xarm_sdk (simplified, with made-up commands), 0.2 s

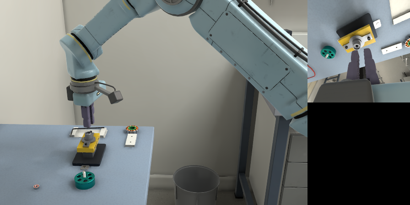R 576 -318 99, 0 0 -100, -24 -97 0, 10. Base. Camera 360 487 502, 6 -92 -40, -100 -6 -1
arm.set_servo_cartesian([576.3, -317.6, 98.7, 180.0, 0.0, -13.8])
arm.set_gripper_position(118)
base.move(0.0, 0.0, 0.0)

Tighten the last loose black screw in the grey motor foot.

arm.set_servo_cartesian([575.6, -323.6, 97.7, 180.0, 0.0, 11.2])
base.move(-0.1, 0.0, 0.0)
